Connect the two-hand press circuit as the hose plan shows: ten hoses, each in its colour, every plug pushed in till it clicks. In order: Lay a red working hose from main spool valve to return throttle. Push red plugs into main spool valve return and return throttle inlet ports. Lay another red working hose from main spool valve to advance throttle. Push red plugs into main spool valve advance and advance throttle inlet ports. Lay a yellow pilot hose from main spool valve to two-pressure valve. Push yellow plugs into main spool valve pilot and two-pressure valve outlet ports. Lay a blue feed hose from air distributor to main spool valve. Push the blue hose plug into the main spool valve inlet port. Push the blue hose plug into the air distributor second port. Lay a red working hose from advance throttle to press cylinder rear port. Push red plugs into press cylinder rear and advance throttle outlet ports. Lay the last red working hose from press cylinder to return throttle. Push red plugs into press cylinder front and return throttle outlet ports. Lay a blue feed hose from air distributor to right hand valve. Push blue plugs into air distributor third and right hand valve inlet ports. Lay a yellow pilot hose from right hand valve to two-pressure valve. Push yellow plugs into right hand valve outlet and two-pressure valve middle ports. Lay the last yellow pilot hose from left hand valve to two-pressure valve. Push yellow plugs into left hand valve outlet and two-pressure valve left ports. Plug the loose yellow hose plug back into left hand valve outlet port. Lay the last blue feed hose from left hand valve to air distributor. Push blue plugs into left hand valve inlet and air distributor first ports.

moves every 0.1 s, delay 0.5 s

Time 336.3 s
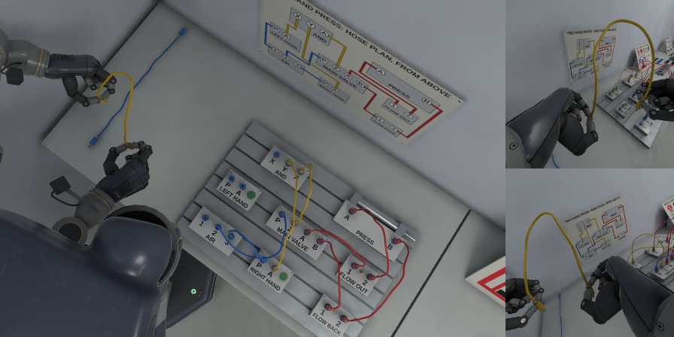C578 R432729312488551585598492518002t518534606i518557608m507545563r490543556l478542551e445726196 L416731338537579451415508448002t518466607i519443608m507455564r490457556l478458551e338746308

B505500471
B506500461
B507499452
B508499444
B509499437
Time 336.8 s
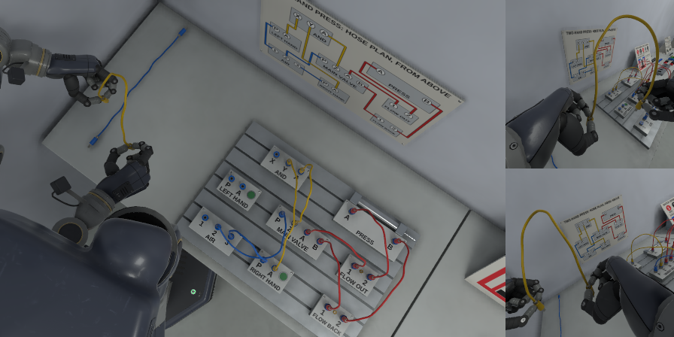C578 R434729311491551585599492515002t518534606i519557608m507545563r490543557l478542551e444726196 L418731338535579450413508451002t518466607i519443608m507455564r490457556l478458551e340746310

B510500431
B511500426
B511499424
B512499423
B512499423
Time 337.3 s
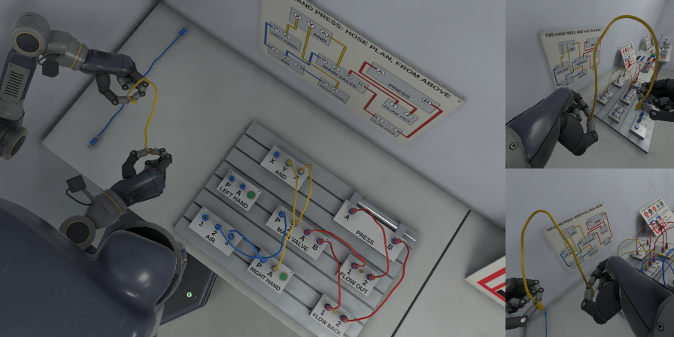C578 R448729307508551586600492496002t518534606i519557608m507545563r490543557l478542551e435726192 L437731336525579444405508468002t518466607i519443608m507455564r490457556l478458551e355746324

B511499425
B510499429
B510499433
B509499439
B508500447
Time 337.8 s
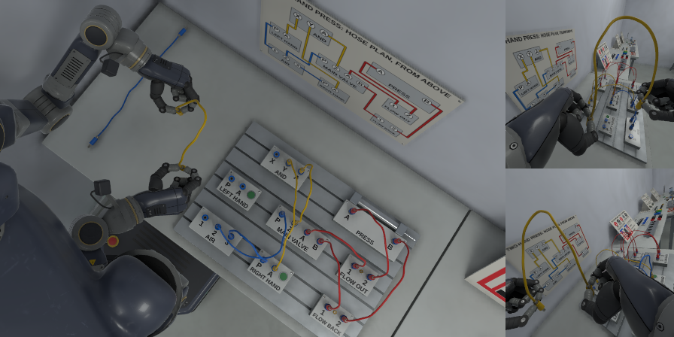C578 R466729297532551580594492467002t518534606i519557608m507545563r490543557l478542551e420726190 L464731328508579439400507497002t518466607i519443608m507455564r490457556l478458551e382746340

B506500456
R499499500 B505500465
B504500475
B502500486
hold
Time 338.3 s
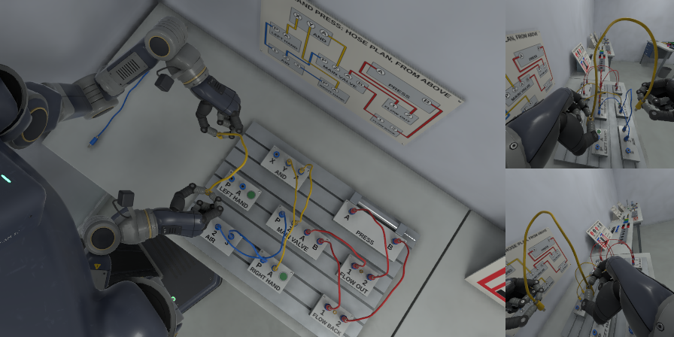C578 R478729284551551569583492445002t518534606i519557608m507545563r490543557l478542551e407726191 L484731314492579439403507522002t518466607i519443608m507455564r490457556l478458551e407746346

hold
R505507507499499500500 L506508505498501499500 B500500500
R512515517498499500500 L515518512496503499500
R517521524497499500500 L522525517495503500500
R520526528497498501500t500505497i501495497r500500499 L525529520495503500500t500494498i501505497
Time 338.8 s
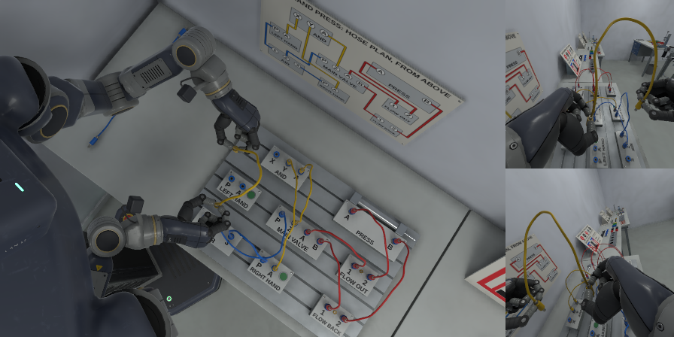C578 R482729279556551565578492438002t518534606i519557608m507545563r490543557l478542551e403726193 L490731309487579440405507530002t518466607i519443608m507455564r490457556l478458551e416746347

R520530529497498502500t500504498i501496498e505517535 L527533521495503499500t500493497i501506496m500500499
R518534527497499501500t500505497i501495497m500500499e508515532 L527535521496503499500i501507496
R514540523497499501500t500506497i501494497 L526537518496503500500t500492496i501508495
R510544517497498501500t500507496i501493496 L525540515496503500500t501491495i502509495
R505547509497498501500t500508496i501492496 L521544508496503499500t501490495
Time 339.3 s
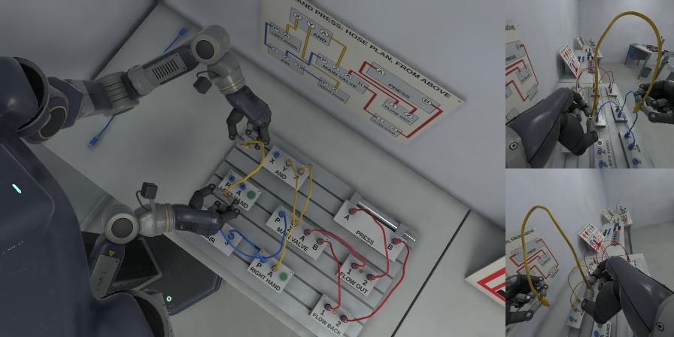C578 R489738289555554564580490440002t518534606i519557608m507545563r490543557l478542551e404733205 L499741315485575435406510534002t518466607i519443608m507455564r490457556l478458551e417745347

R499548502497499501500t500509495i501491495 L517545501496503499500
R495545497497499502500e505503498 L511543494496503500500
R495541496497498501500e503502498 L505540491496503500500
R495535496497498500500t500507496i501492496 L502535492496503499500
R497529497497499500500t500504497i501495497 L502530494496504499500
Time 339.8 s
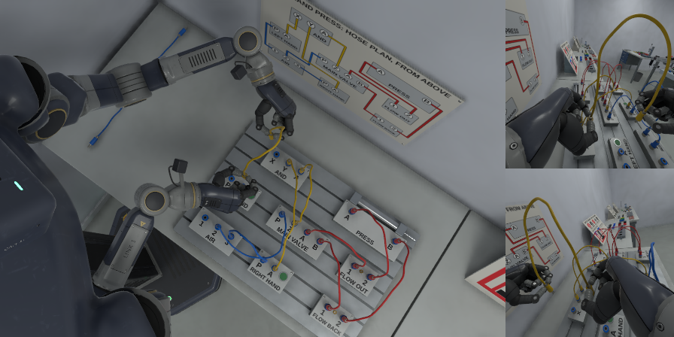C578 R496762301552559562581488443002t518534606i519557608m507545563r490543556l478542551e411741215 L513763325480568430409514539002t517466606i519443608m507455563r490457556l478458551e427741350

R498523498497499499500t500503498i501496498 L502523497496503499500
R499518499498498499500 L501517499497502499500
R499509499m500500501 L499509499499501499500
L499502498500501499500t501493497i501507496
Lt500496498i500504497
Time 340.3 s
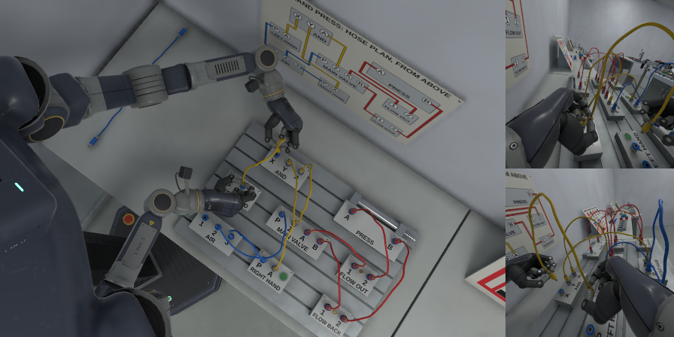C578 R494783299550563560583486446002t518534606i518557608m507545563r490543556l478542551e414743214 L516784321475562425412519544002t517466606i519442608m507455563r490457556l478458551e439736348

hold
hold
R500500500 Lm500500501
hold
hold
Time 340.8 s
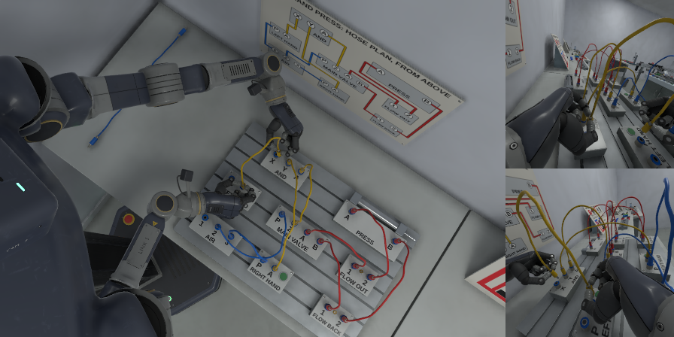C578 R494788299549563560584484447002t518534606i519557608m507545563r490543556l478542551e416744213 L517788321475560424414522546002t517466607i519442608m507455563r490457556l478458551e447730346

hold
hold
L498499499
R499499498
hold
hold
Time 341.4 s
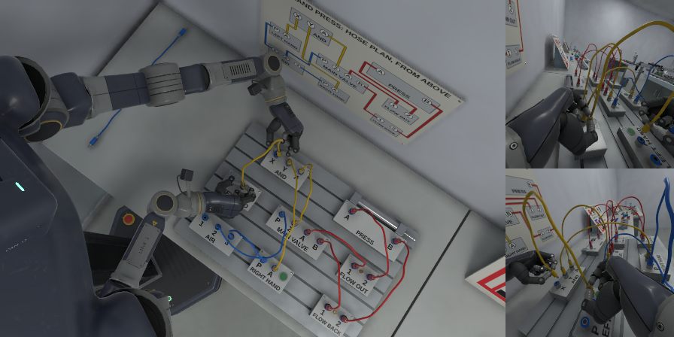C578 R494788299549563560584484447002t518534606i519557608m507545563r490543556l478542551e416744213 L517788321474560424414521546002t517466606i518442608m507455564r490457556l478458551e447730346

hold
L495499503500494500500
L491498507500489500500
R499500500500500499500 L492498505500492500500t500495498i501505498
L497498501t500496498
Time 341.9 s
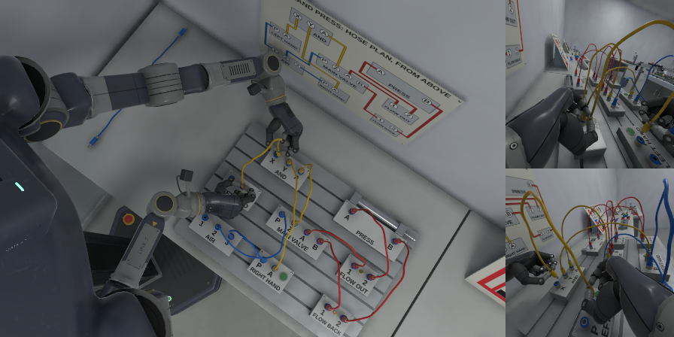C578 R494788299549563560584484447002t518534606i519557608m507545563r490543556l478542551e416744213 L517788321474560424414521546002t517466606i518442608m507455564r490457556l478458551e447731346

hold
L500500499
hold
R499499499
hold
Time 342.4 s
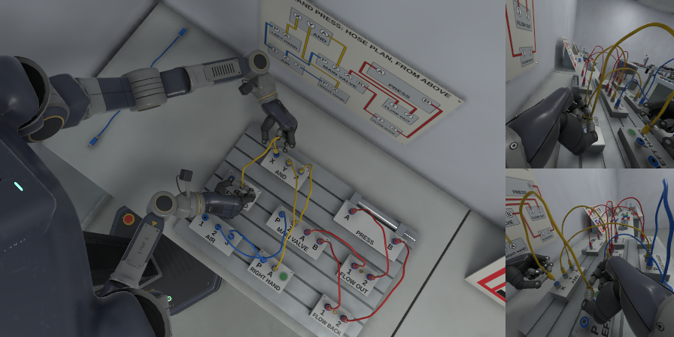C578 R494788299550563560583484447002t518534606i519557608m507545563r490543556l478542551e416744213 L514788323483560422409521536002t517466606i518442608m507455564r490457556l478458551e435739347

hold
R498500501 L501499497504500506500
R497501502 L502499495508500512500
R496501503 L502499495509500514500e503495506
R496500503 L501500496508500514500e505493506
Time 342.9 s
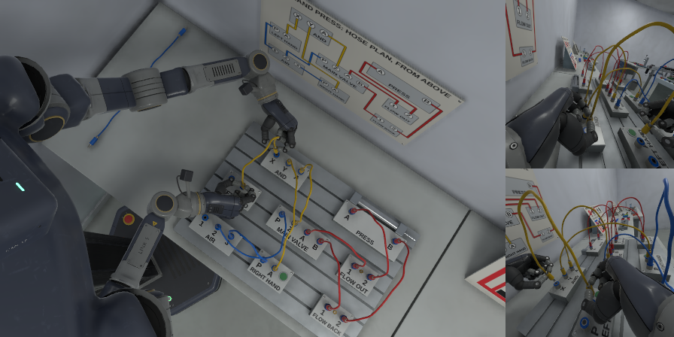C578 R494788299550563560583484447002t518534606i519557608m507545563r490543556l478542551e416744213 L515788323482560422409521536002t517466606i519442608m507455564r490457556l478458551e435739347

L501500498505499508500e505495503
L500499498
hold
L499499499500500500500
hold
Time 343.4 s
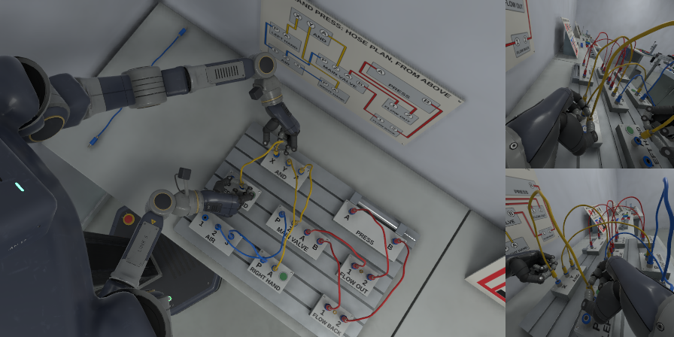C578 R493789301550563560583484447002t518534606i519557608m507545563r490543556l478542551e417745214 L515788322470564429407498538002t517466606i519442608m507455564r490457556l478458551e436737349

hold
hold
hold
hold
Rt500504498i501495497r500500501l501500501 Lt501494497i501505497r500500501l500501501
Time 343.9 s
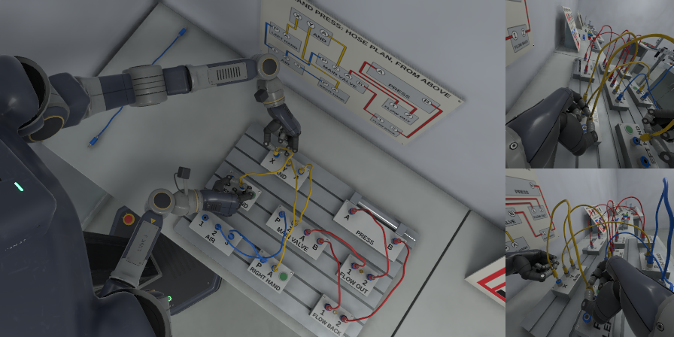C578 R492789301550563560583484447002t518534606i519557608m507545563r490543556l478542551e417745214 L515788321469564430407495537002t517466606i519442608m507455564r490457556l478458551e436737349

Rt501508496i502491495m500500501 Lt501490496i501509495
Rt501511494i502489493 Lt501488494i502511494
Rm500500499r500500499 Lr500500499l501500500
Rt501512494i502488493l500500499 Lm500500499l501499499
Lt502488494
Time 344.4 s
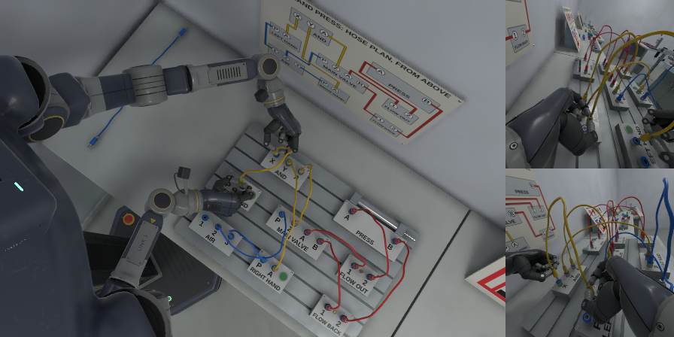C578 R492789301550563560583484447002t518534606i519557608m507545563r490543556l478542551e417745214 L515788321469564430407496537002t517466606i519442608m507455564r490457556l478458551e436737349

hold
hold
hold
hold
R499502500 L500502500
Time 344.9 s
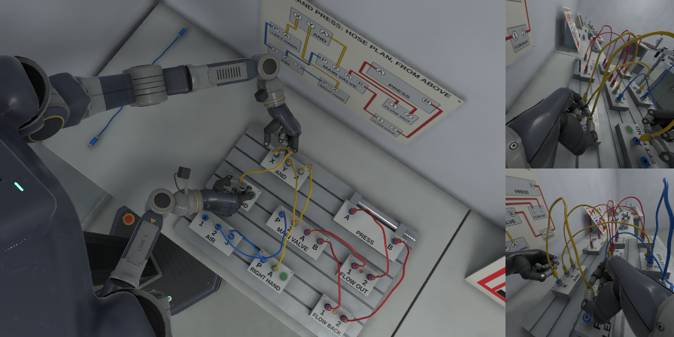C578 R492789301550563560583484447002t518534607i518557608m507545563r490543556l478542551e417745214 L515788321469564430407496537002t517466606i518442608m507455563r490457556l478458551e436737349

R500504500 L501504500
R500503500 L501504500
R500503499 L500504500
R499505499 L500505499
R499507499 L499506499
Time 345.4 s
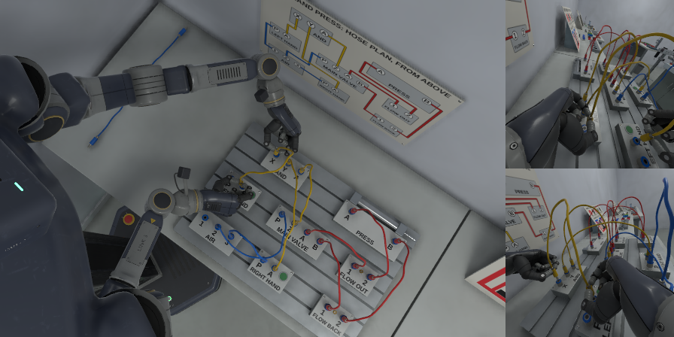C578 R492789301550563560583484447002t518534607i519557608m507545563r490543556l478542551e417745214 L515789322469564430407496537002t518466607i518442608m507455563r490457556l478458551e436737349

hold
Rt501513493i503487493 Lt500485492i503514491
Rt501516491i503485491 Lt500483491i503516490
Rt502518489i504483489 Lt501481488i504518488
Rt502521487i504481487 Lt501478486i504520486
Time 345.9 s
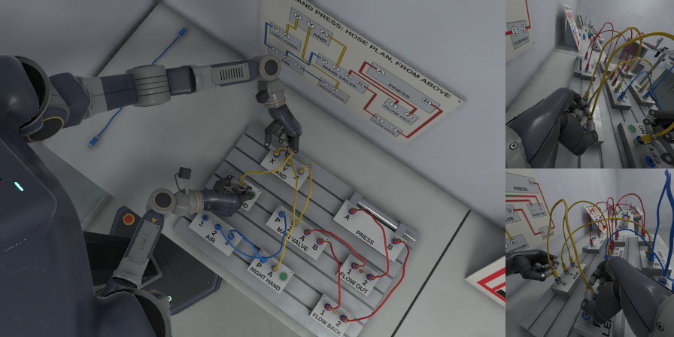C578 R493792301550563560583484447002t518534607i519557608m507545563r490543556l478542551e419745214 L516791322469564430407496537002t518466606i518442608m507455563r490457556l478458551e439736348

R499502499t502523485i505479485 Lt501476484i504521484
Rt502525483i505477483 Li505522483
hold
Lt502475483
L498503498
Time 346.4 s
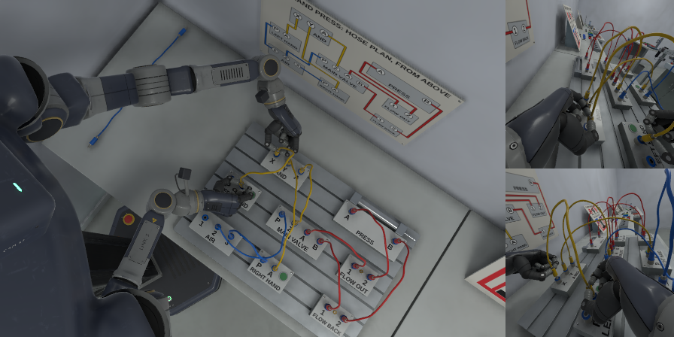C578 R493792301550563560583483447002t518534607i519557608m507545563r490543556l478542551e419746214 L516791322469564430407496537002t519466606i519443608m507455563r490457556l478458551e439736348

R500503498 L498504498
R501503498 L497505498
R501504498 L497506498
R501506498 L497507498
L497508498
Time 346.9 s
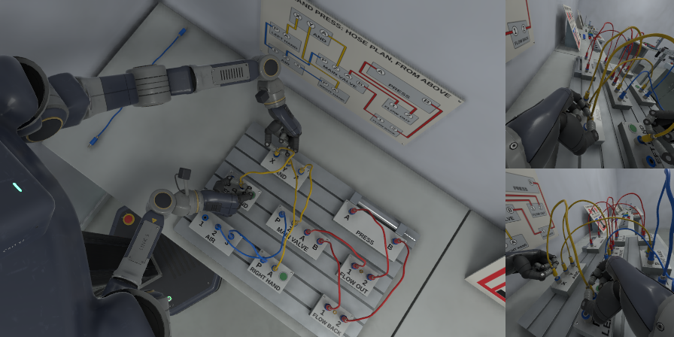C578 R492792301550563560583484447002t518534607i519557608m507545563r490543556l478542551e419745214 L516791322469564430407496537002t519466607i519442608m507455563r490457556l478458551e439736348

R500505499 L497509498
hold
hold
hold
hold
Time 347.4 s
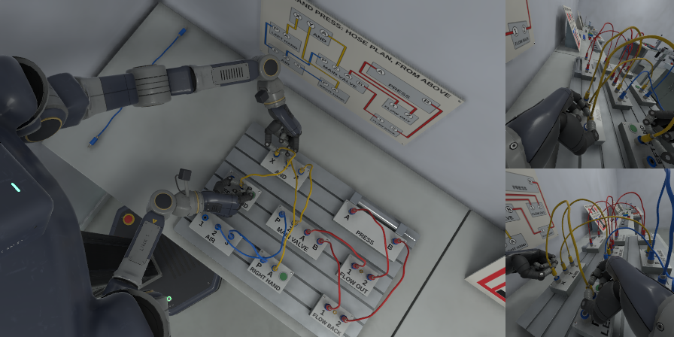C578 R493793301550563560583484447002t519534607i519557608m507545563r490543556l478542551e419746214 L516791322470564430407497537002t519465606i519442608m507455563r490457556l478458551e439735348

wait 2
L496502497t499476483
L496497497
L497492498
L499489499t500477484i505521484
L499492499t499481488i504518488m500499499r500499498l500500499
Lt498485491i503515491m500499498
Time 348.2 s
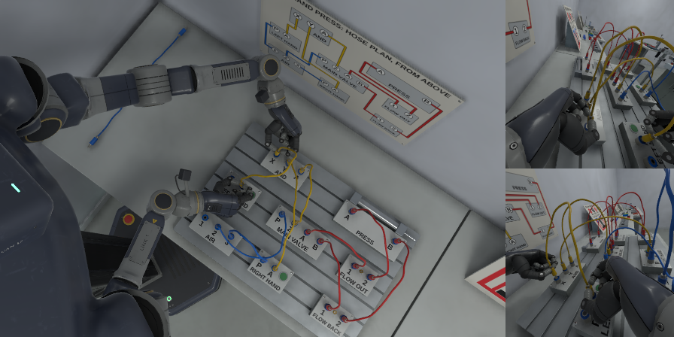C578 R493793301550562560583484447002t519534607i519557608m507545563r490543556l478542551e419746214 L516792322470564430407496537002t520465606i519442608m507455563r490457556l478458551e439736348

Lt499488493i503512492
Lm500501500
Lt502489494r500500501
hold
hold
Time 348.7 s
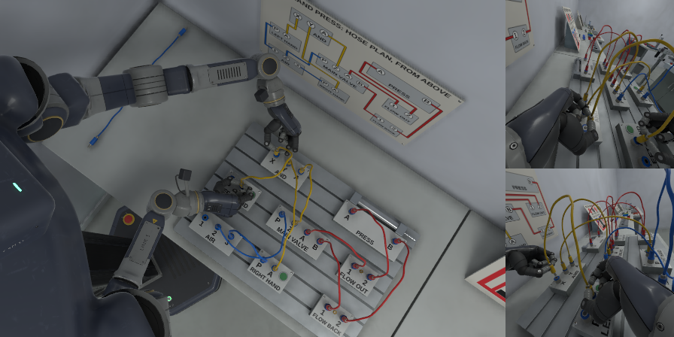C578 R493793301550563560583484447002t519534607i519557608m507545563r490543556l478542551e419746214 L515788322469564430407496537002t517465607i518442609m507454562r490457555l478458550e436737348

hold
L500500499
L501500500
L501500500
hold
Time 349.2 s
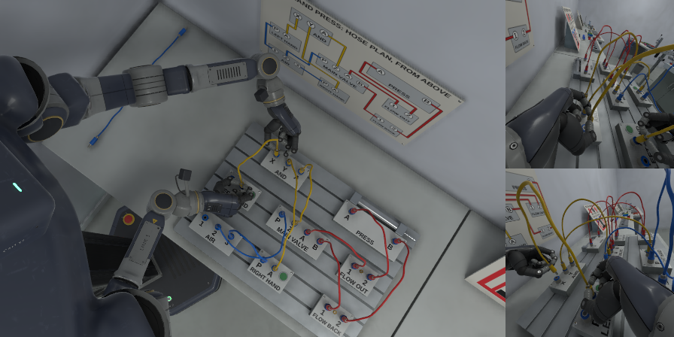C578 R493793301550563560583484447002t519534607i519557608m507545563r490543556l478542551e419746214 L515788322469564430407496537001t515465606i522442608m507455562r490457556l478458550e436737348

Lt503489495i499512492m500500501l500500501
hold
L500500499
L500501500
L502504503
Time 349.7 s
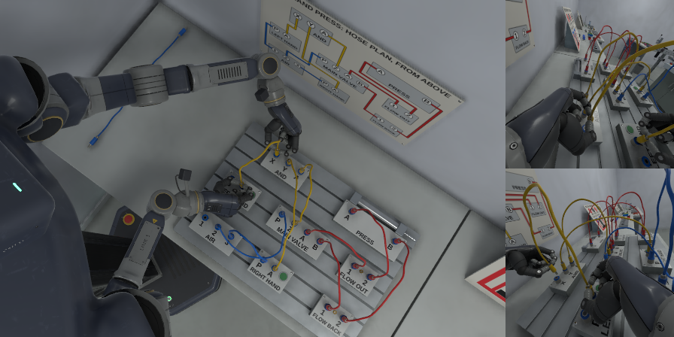C578 R493793301550563560583484447002t519534607i519557608m507545563r490543556l478542551e419746214 L516788322469564430407496537001t515465606i522442608m507455562r490456556l478458550e437736348

L503507506
L502506504t504489495
L501504501
L500505499
L500506499
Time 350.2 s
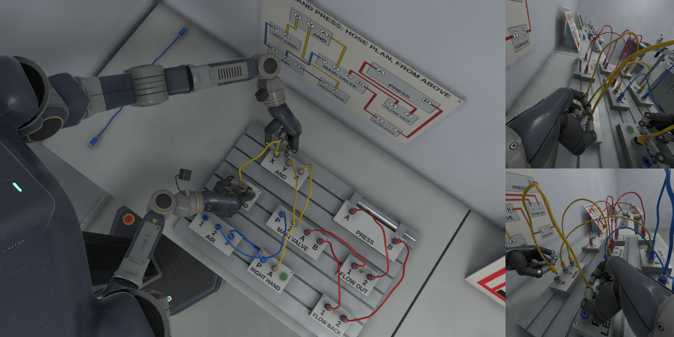C578 R493793301550563560583484447002t519534607i519557608m507545563r490543556l478542551e419746214 L516789322469564430407496537001t516465606i522442609m507455563r490456556l478458551e438736348

L500504500
L499503499t502486493i499514490
Lt502484491i500516489
Lt503481489i501518487
Lt503479487i502520485
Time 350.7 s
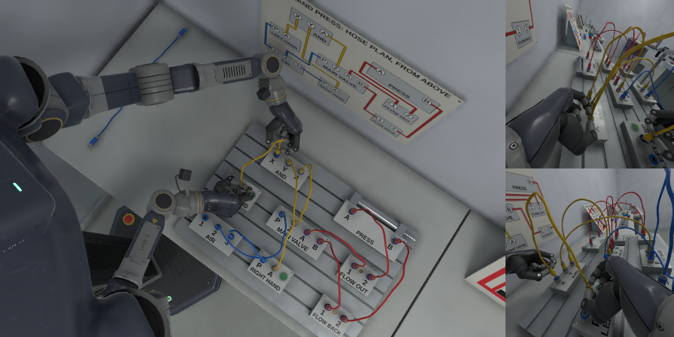C578 R493793301550563560583484447002t519534607i519557608m507545563r490543556l478542551e419746214 L517792324469564430407496537001t518465606i522443608m507455563r490456556l478458551e441734348

Lt503477485i504522484
Lt503475484i505522483
hold
hold
hold
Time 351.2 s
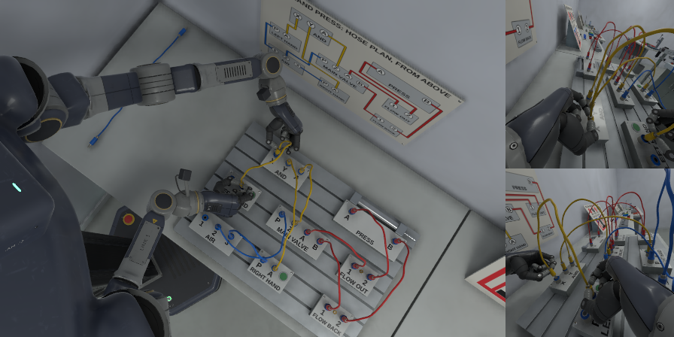C578 R493793301550562560583484447002t519534607i519557608m507545563r490543556l478542551e419746214 L517792324469564430407496537001t519465606i519442608m507455563r490456556l478458551e442733348

hold
hold
L496503497
L495504496
L495506496
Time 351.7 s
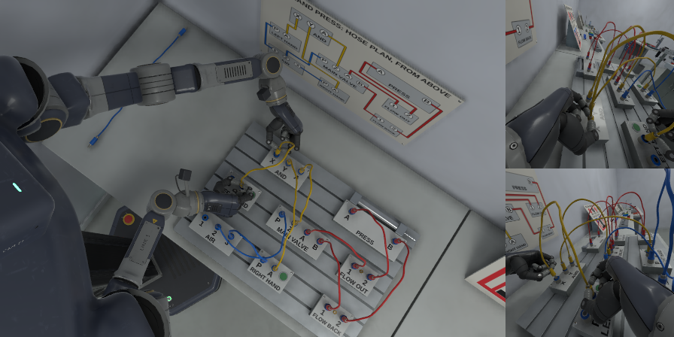C578 R493793301550563560583484447002t519534607i519557608m507545563r490543556l478542551e419746214 L517792324469564430407496537001t519465607i519442608m507455563r490456556l478458551e442733348

L496507497
hold
L497507498
hold
hold
